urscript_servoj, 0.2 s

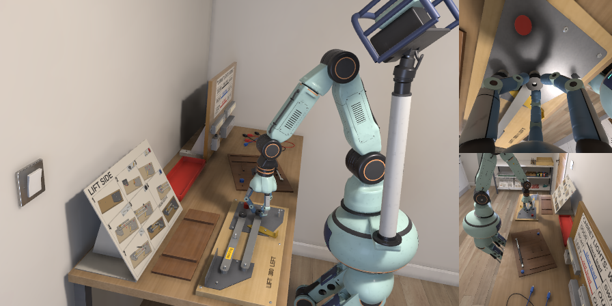R joints -20 13 130 -6 29 -156, 322 121 55, 0 0 -100, -100 0 0, 22, tips 0 -20 146, 15 9 145, -16 11 146. Torso joints 268. Base. Camera 247 1396 784, 15 -91 -38, -98 -20 9
servoj([-0.3434, 0.2251, 2.2707, -0.1000, 0.5092, -2.7169])
rq_move(215)
set_thumb([0.000, -0.020, 0.146])
set_index([0.015, 0.009, 0.145])
set_middle([-0.016, 0.011, 0.146])
set_torso([0.268])
set_base([0.000, 0.000, 0.0000])

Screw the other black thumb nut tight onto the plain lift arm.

servoj([-0.3435, 0.2251, 2.2707, -0.1014, 0.5096, -2.2358])
rq_move(241)
set_thumb([0.000, -0.005, 0.139])
set_index([-0.003, -0.002, 0.134])
set_middle([0.002, -0.001, 0.135])
